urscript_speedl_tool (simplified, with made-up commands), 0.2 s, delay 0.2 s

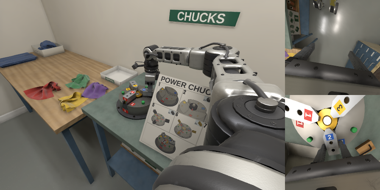R 42 396 589, 0 100 0, 13 0 99, 42. L -366 52 -45, 0 100 0, -61 0 -80, 110. Base. Head -53 36. Camera 1359, 0 58 81, 100 0 0

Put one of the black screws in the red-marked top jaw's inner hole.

right: speedl(in_tool([-0.112, 0.018, -0.063, 0.00, 0.00, 0.17]), a=5)
right: rq_move(165)
left: speedl(in_tool([0.000, 0.000, 0.000, 0.00, 0.00, 0.00]), a=5)
left: rq_move(0)
set_base([0.000, 0.000, 0.00])
set_head([0.00, 0.00])
